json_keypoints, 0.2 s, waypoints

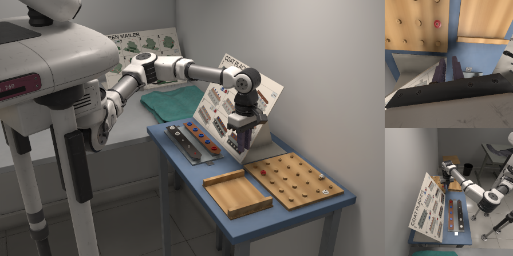R 668 -214 85, -1 -1 -100, -100 8 1, 16. Camera -254 -898 741, 63 63 -46, 70 -71 -1
{"arm": {"points": [668.4, -213.1, 205.4, 685.8, -215.5, 85.3, 649.4, -212.5, 85.5]}}

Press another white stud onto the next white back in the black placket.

{"arm": {"points": [678.7, -270.1, 205.6, 696.1, -271.8, 85.5, 659.7, -270.0, 85.7]}}
